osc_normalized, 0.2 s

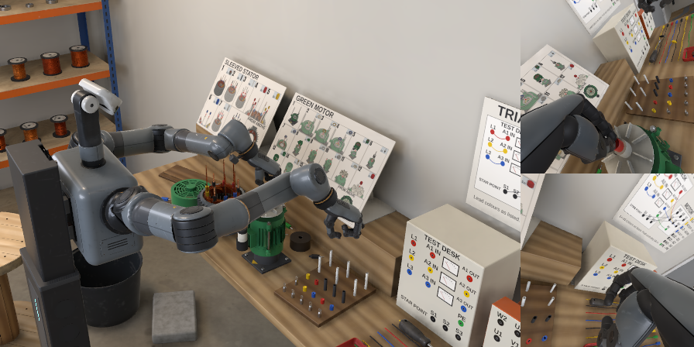R 564 -475 293, -1 -1 -100, 88 -47 0, 6, tips 17 31 108, 25 62 109, 6 44 75, -13 40 66. L 554 -106 254, -1 0 -100, -84 55 0, 0, tips 17 -43 123, 24 -52 124, 6 -50 123, -13 -40 66. Base. Camera -402 -1595 1292, 46 74 -48, 85 -53 0

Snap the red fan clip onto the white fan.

[0.000, 0.000, 0.000, 0.000, 0.000, 0.000, 0.88, 0.000, 0.000, 0.000, 0.000, 0.000, 0.000, 0.000, 0.000, 0.000, 0.000, 0.000, 0.000, -0.004, 0.002, -0.043, 0.000, 0.000, 0.000, 1.00, -0.003, 0.005, 0.006, 0.000, -0.002, 0.004, 0.000, -0.003, 0.004, 0.000, 0.000, -0.007, 0.000, 0.000, 0.000]
